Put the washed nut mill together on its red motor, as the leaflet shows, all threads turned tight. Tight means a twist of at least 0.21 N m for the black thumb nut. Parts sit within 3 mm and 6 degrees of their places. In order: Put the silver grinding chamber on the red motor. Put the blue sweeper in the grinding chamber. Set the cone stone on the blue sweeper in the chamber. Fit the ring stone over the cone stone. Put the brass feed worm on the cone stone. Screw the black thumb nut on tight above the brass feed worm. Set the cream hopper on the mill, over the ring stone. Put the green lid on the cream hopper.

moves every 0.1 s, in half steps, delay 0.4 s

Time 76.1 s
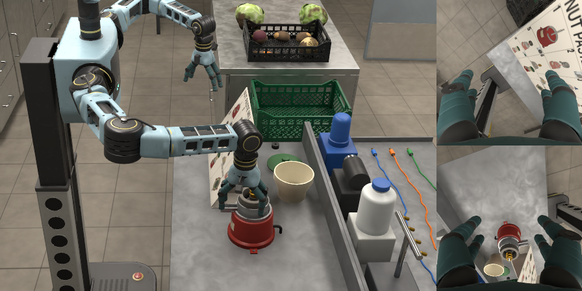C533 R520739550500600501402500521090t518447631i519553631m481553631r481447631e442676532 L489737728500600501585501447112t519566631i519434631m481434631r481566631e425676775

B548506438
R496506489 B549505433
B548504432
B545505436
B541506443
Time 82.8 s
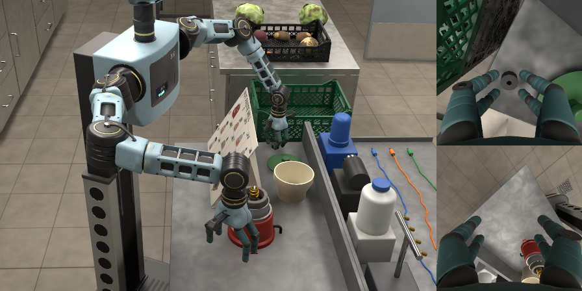C533 R512738510500600500420500559090t518447631i519553631m481553631r481447631e437675524 L565813740500600500554500416031t519524631i519476631m481476631r481524631e519697750

Lt500495500i500505500m500505500r500495500
hold
Lt500494500i500505500m500505500r500495500
Lt500494500i500505500m500505500r500495500
Lt500494500i500505500m500505500r500495500
Lt500494500i500505500m500505500r500495500
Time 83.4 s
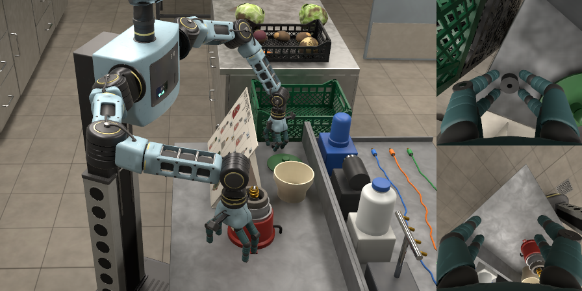C533 R512738509500600500420500559090t518447631i519553631m481553631r481447631e437675524 L565814740500600500554500416025t519521631i519479631m481479631r481521631e519698749

Lt500494500i500505500m500505500r500495500
Lt500494500i500505500m500505500r500495500
Lt500496500i500506500m500505500r500495500
Lt500498499i500502499m500502499r500498499
Lt500496498i500506497m500507497r500494497
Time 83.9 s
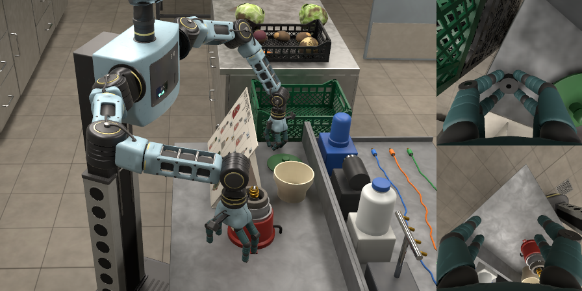C533 R512738510500600500420500559090t518447631i519553631m481553631r481447631e437675524 L565814740500600500554500416012t519513631i519485631m481485631r481515631e519698749

Lt500495498i500507497m500507497r500493497
L497490499500498500500
L498470496500494500500
L497450481500484500500m500506498
L497436456500472500500
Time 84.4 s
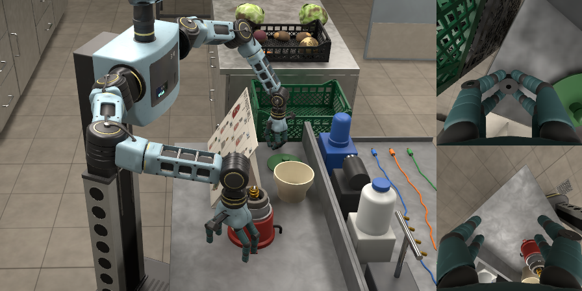C533 R512738510500600500420500559090t518447631i519553631m481553631r481447631e437675524 L565814740500600500554500416006t519510631i519488631m481487631r481512631e519698749

L493432424500462500500
L493434395500454500500
L494438376500450500500
L493442365500448500500
L492446363500448500500
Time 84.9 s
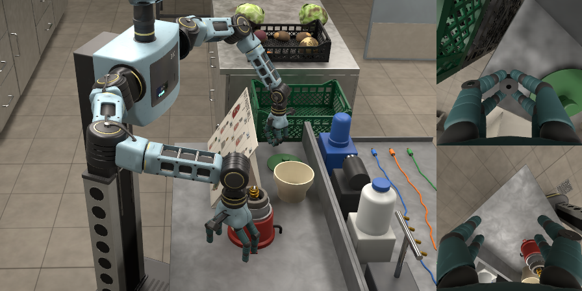C533 R512738510500600500420500559090t518447631i519553631m481553631r481447631e437675524 L564807736500600500561500421004t519509631i519488631m481488631r481511630e518694752

L489448367498448501500
L489450371497448499500
L490450378497448499500
L491452382498446501500
L491452387500446500500
